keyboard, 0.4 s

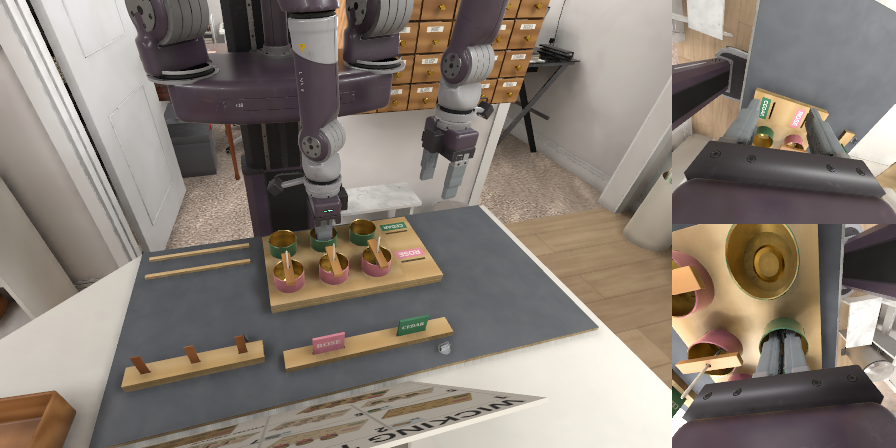R -19 471 546, 0 100 0, -24 0 97, 10. L 210 359 594, -1 100 0, 39 1 -92, 64. Base. Camera 513, 1 62 79, 100 -1 0

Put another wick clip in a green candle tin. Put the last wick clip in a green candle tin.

R> a2 r43 s4 e1 L> a4 f11 s47 x55
